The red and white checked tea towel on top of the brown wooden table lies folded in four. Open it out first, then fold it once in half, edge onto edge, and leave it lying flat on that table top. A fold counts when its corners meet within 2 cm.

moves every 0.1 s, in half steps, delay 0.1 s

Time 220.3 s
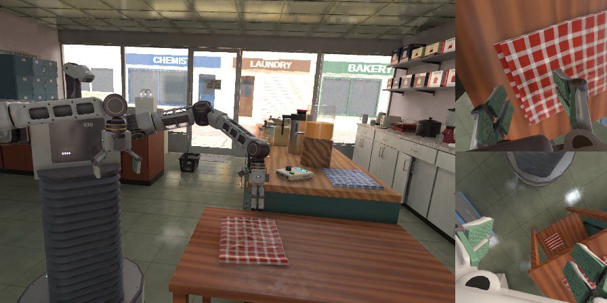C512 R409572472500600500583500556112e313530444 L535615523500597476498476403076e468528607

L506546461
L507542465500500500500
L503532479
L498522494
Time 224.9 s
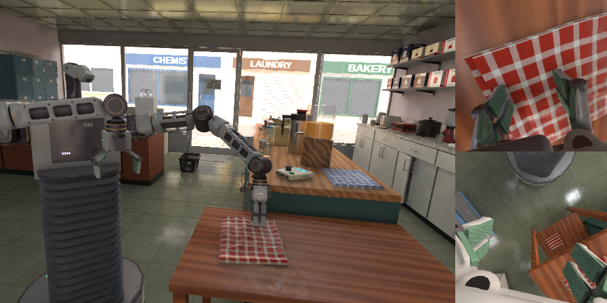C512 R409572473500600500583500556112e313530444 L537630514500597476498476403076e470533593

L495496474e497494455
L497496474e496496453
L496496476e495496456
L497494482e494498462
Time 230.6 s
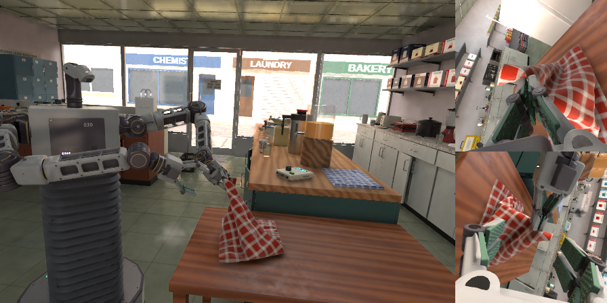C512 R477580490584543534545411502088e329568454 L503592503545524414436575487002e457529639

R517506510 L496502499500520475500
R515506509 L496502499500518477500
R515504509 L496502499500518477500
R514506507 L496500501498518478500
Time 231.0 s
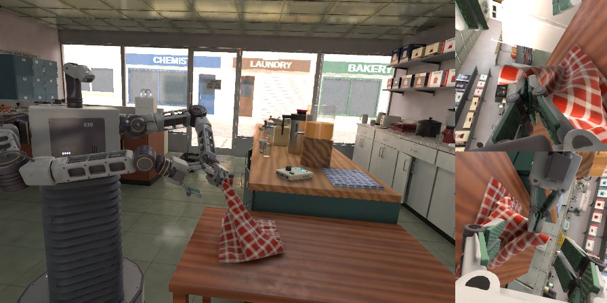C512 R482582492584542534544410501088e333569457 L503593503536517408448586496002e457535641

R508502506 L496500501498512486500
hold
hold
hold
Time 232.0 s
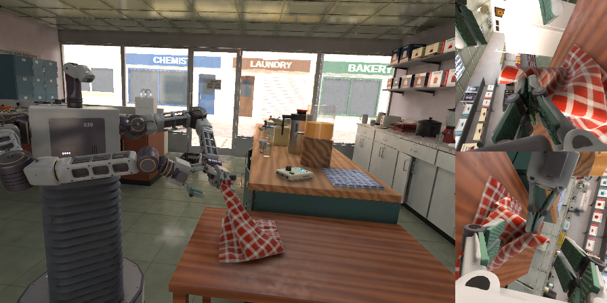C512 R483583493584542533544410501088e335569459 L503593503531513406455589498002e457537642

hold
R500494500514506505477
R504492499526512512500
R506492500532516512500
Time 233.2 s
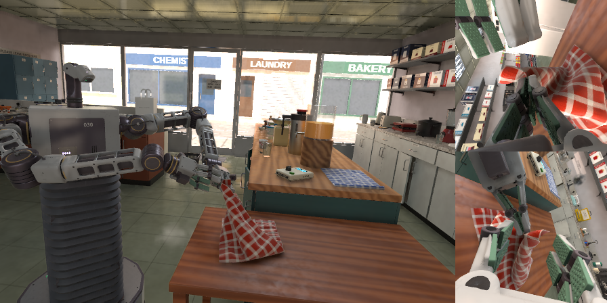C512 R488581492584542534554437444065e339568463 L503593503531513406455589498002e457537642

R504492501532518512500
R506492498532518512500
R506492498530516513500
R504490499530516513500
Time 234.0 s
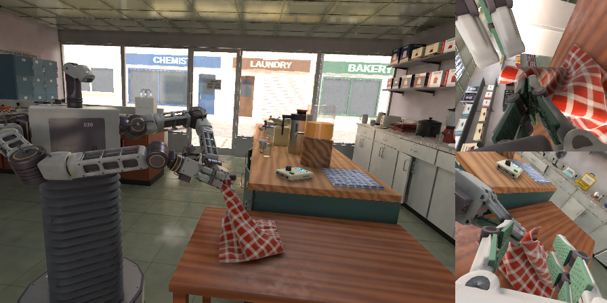C512 R492579492584543533544482412065e342566466 L503593503531513406455589498002e457537642

R504492501532516512500
R504492501530516513500
R504492499528516511500
R502492499519510508500
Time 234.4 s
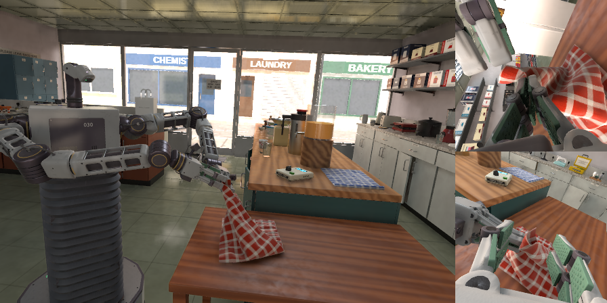C512 R494578492584543534534507406065e344565468 L503593503531513406455589498002e457537642

hold
hold
hold
hold
R508510508499502498500
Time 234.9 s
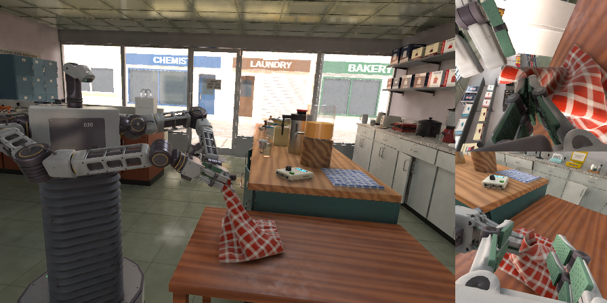C512 R494577492584543534531513406065e345564469 L503593503531513406455589498002e457537642

R521520515
R523520517
R516512512
hold
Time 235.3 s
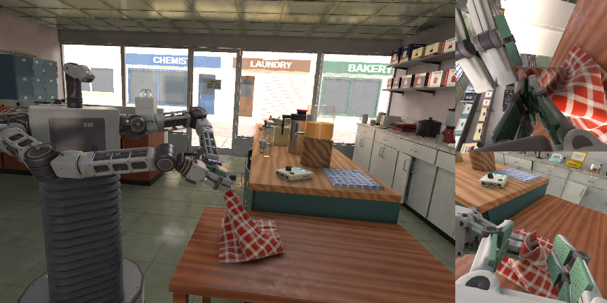C512 R499582494584543533530513406065e348565474 L503593503531513406455589498002e457537642

R496498501
hold
R496496501
hold
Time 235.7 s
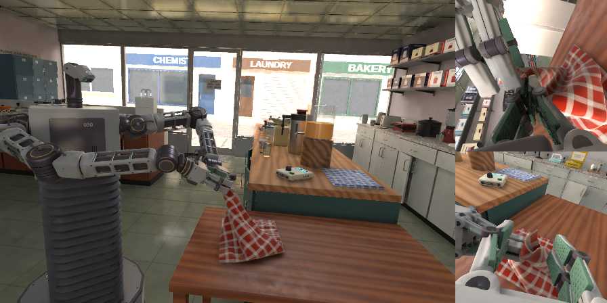C512 R499582494584543533530513406065e349565475 L503593503531513406455589498002e457537642

hold
R496496501499500498460
R494496502499500498460
R494496502500500500460
R496496501500500500460
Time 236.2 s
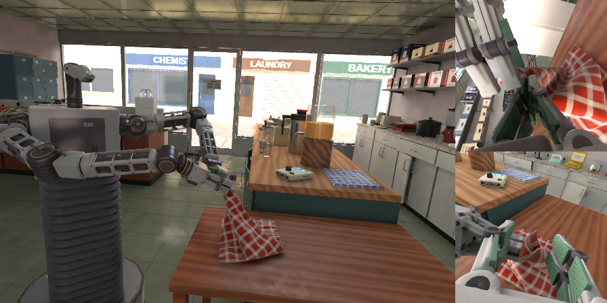C512 R499582495584542533530513406055e349566475 L503593503531513406455589498002e457537642

R498496499500500500462
R496496501
hold
hold
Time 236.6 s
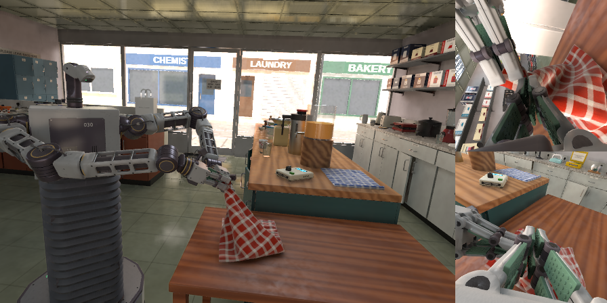C512 R499582495584543533531513406003e350565475 L503593503531513406455589498002e457537642

hold
hold
hold
hold
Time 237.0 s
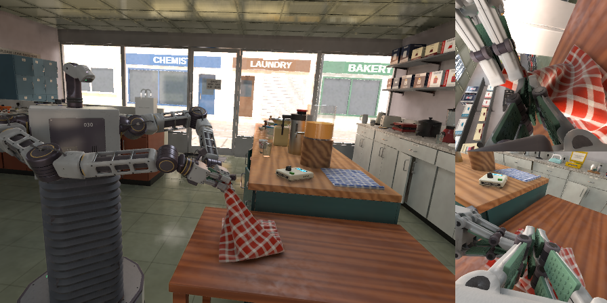C512 R499582495584543533530513406003e349565475 L503593503531513406455589498002e457537642

R494496500
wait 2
R496494499
hold
L498496515500498500540
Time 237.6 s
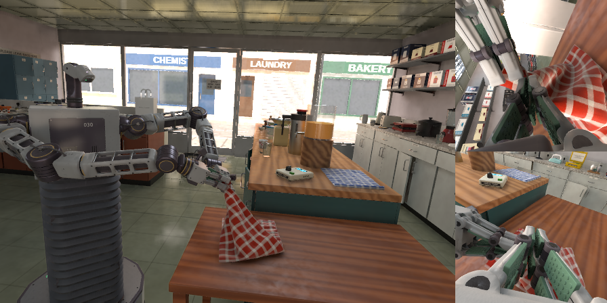C512 R499582495584542533531513406003e349565475 L503593503531513406455589498002e457537642

R494496500 L499496552501494504540
L507498573501488510540
L513498550501482518533
L522502519502476522500e500482492
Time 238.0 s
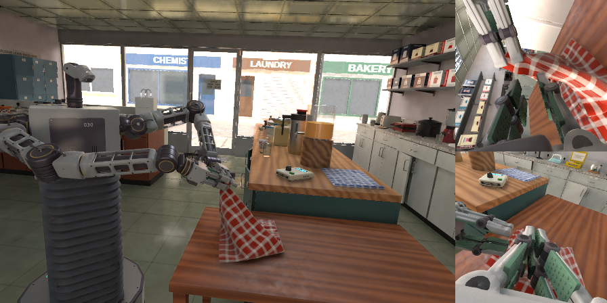C512 R499582494584543533531513406003e349565475 L504593513536516408451587496038e453529644

L526504504502474524500
L525504502502476524500
L524500504500476523500
L522500507500474523500
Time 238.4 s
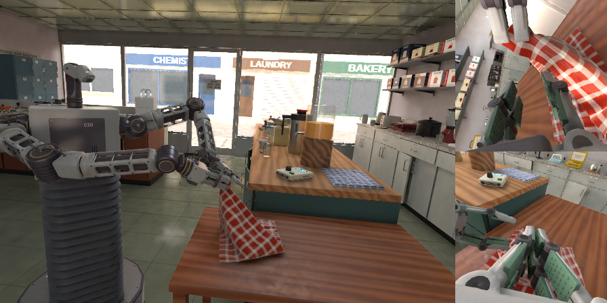C512 R499582494584543533531513406003e349566475 L510595514548524416438577487044e453525642

L524502506502472524500
L526504506503472526500
L526504506503472526500
L526502506502472524500
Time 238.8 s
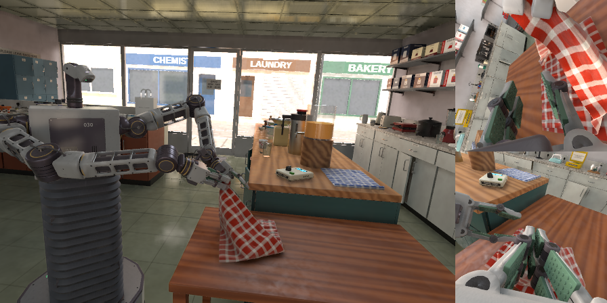C512 R499582494584543533531513406003e349565475 L516596515559535427429565474044e455521638

L524502506502472524500e508462452
L525502508501472527500e507456447
L524502506501474527500e503452441
L526502506503474526500e502452435
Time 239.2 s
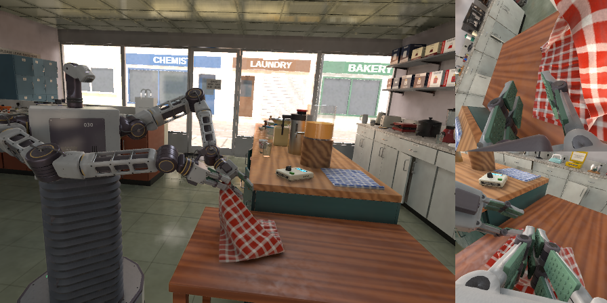C512 R499582494584543533531513406003e349565475 L522598516564548440424551460044e456512629

L524504506503472526500e498450428
L524502506502472524500e493448419
L524502506500472525500e489446410
L524502504500474525500e482446401
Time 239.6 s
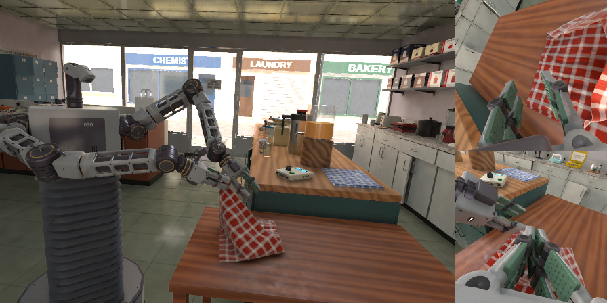C512 R499582494584543533531513406003e349565475 L528600517565561454425538445044e455501615

L520502505502476524500e477452396
L516504504504478522500e475462395
L514502505503480518500e477474403
L511504503502482514500e489490435
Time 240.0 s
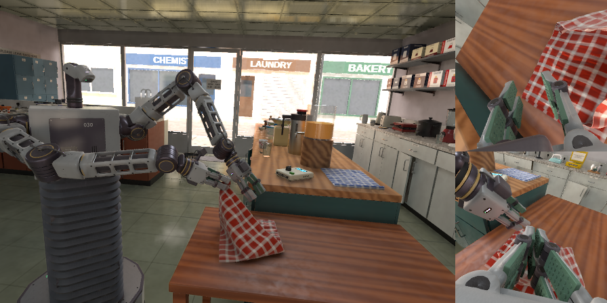C512 R499582494584543533531513406003e349565475 L533601517560572466431526433044e450490595

L507504502499484513500e503506464
L505506505499486513500e509512479
L505508505502486514500
L509514504503480518500e535538514
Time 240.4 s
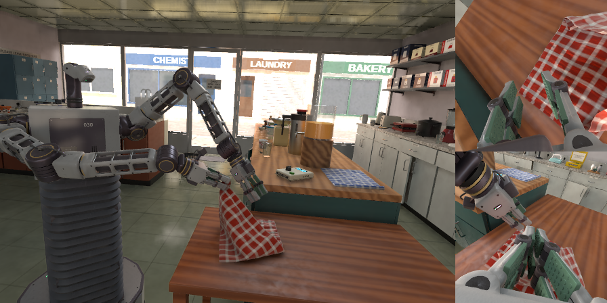C512 R499582494584543533531513406003e349565475 L535603518556578473436520425044e448489587

L511518503502474522500e553562538
R496496501 L514522507501472527500e556572539
L514518507501474527500e547570523
L514516505500474525500e538562502
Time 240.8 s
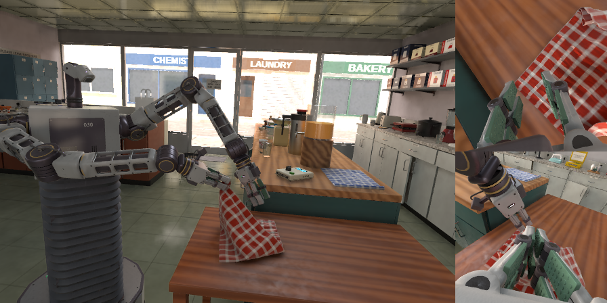C512 R499582494584543533531513406003e349565475 L538608518546587484448511415044e456499592

L511516503502472524500
L511518503502472524500
L513518503500472525500
L514518505500474525500
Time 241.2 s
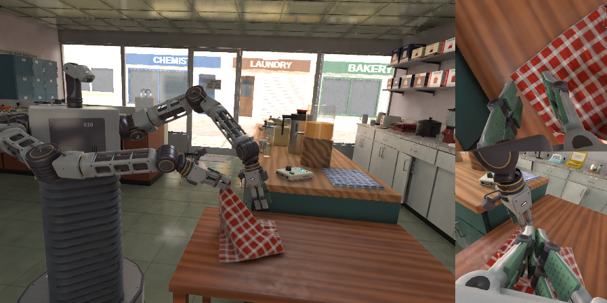C512 R499582494584543533531513406003e349565475 L542613519531595493465504406044e462509591

L514516505500474525500
L514518505502472524500
L511516503502474522500
L507510502500482516500
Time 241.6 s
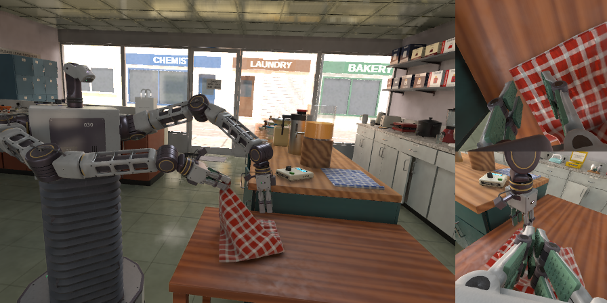C512 R499582494584543533531513406003e349565475 L545617520513599499484501401044e466520584

L504504501501488510500
L501502502500492508500e501526463
L495508505503492510500e491516449
L496510507503492510500e487514435
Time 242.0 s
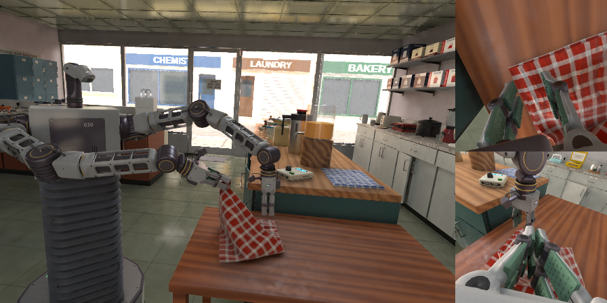C512 R499582494584543533531513406003e349565475 L547620520504600500493500400044e467526578

L502500499500492506500e484514430
L505490495498494501500e486510446
L501488496
hold
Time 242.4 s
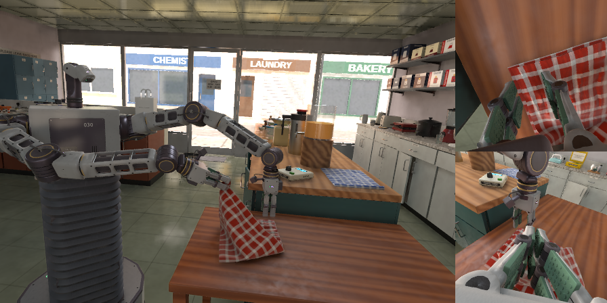C512 R499582494584543533531513406003e349565475 L548620519501600500498500400044e464525567

hold
hold
hold
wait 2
L494498502
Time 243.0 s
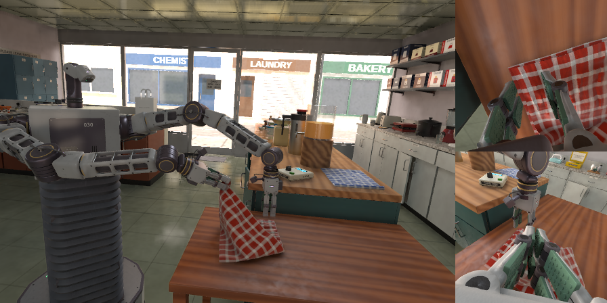C512 R499582494584543533531513406003e349565475 L548620520501600500498500400044e464525566

hold
hold
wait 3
L495494503
hold
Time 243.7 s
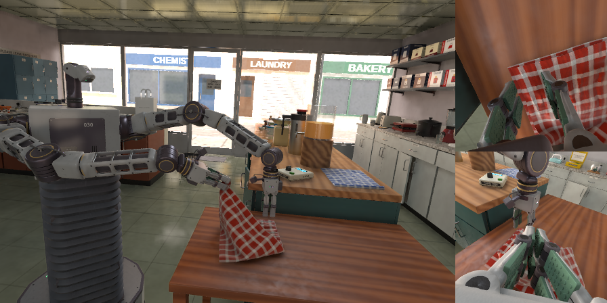C512 R499582494584543533531513406003e349565475 L547621520501600500498500400044e464525566

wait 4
L496498501
hold
L496498501
L496498501
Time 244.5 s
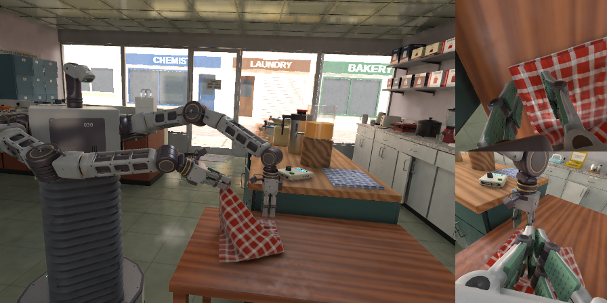C512 R499582494584543533531513406003e349565475 L547621520501600500498500400044e464525566

L494498502
L494498502
hold
L496498501
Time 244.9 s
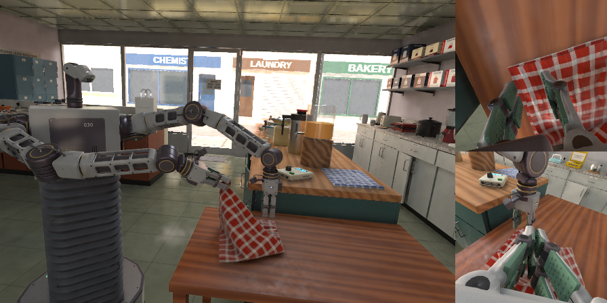C512 R499582494584543533531513406003e349565475 L547621520501600500498500400044e464525566

hold
hold
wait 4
L494496502
L495498503
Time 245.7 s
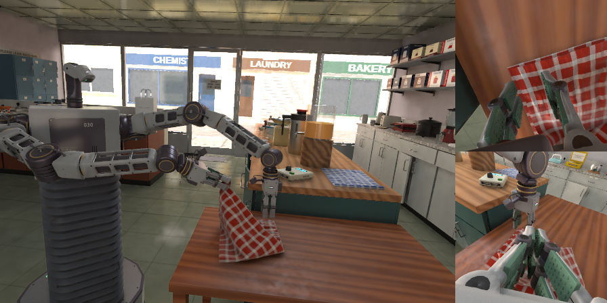C512 R499582494584543533531513406003e349565475 L547622520501600500498500400044e464526566

hold
L496498501
hold
hold
